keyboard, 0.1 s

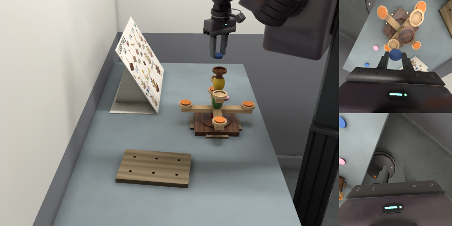R 482 592 1581, 0 100 0, 83 0 56, 43. L 175 497 1255, -1 100 -1, -83 -1 -55, 36. Base. Camera 764, 0 51 86, 100 -1 0

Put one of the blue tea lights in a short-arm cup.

L> d2 f15 x4
